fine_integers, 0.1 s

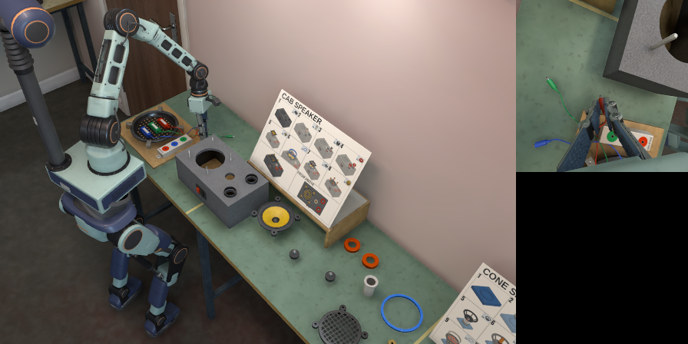R 427 -98 78, -16 -17 -97, -93 -29 21, 11. Base. Camera -745 -1190 1532, 56 40 -72, 58 -81 1
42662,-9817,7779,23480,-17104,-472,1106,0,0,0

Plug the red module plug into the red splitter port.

40608,-7861,8477,24752,-16442,-2404,26,2,0,0
